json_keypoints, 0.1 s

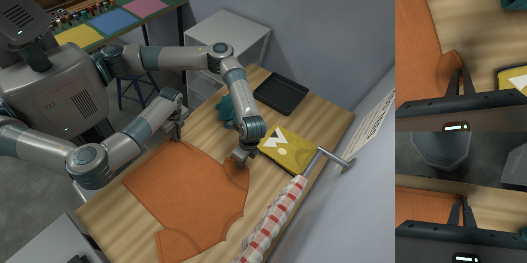R 396 265 794, 0 0 -100, -6 100 0, 10. L 683 367 795, 1 0 -100, -6 100 0, 11. Base. Camera 844 -40 1608, -41 40 -82, 70 71 0
{"right": {"points": [395.9, 265.0, 914.2, 396.5, 249.9, 794.2, 394.7, 280.2, 794.3]}, "left": {"points": [682.0, 366.9, 914.5, 682.1, 382.6, 794.6, 683.9, 352.0, 794.5]}, "base": [0.0, 0.0, 0.000]}

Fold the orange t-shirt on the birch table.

{"right": {"points": [396.0, 261.3, 911.3, 396.7, 247.3, 791.3, 395.0, 274.6, 791.2]}, "left": {"points": [682.4, 362.8, 911.1, 682.5, 376.9, 791.2, 684.1, 349.3, 791.1]}}
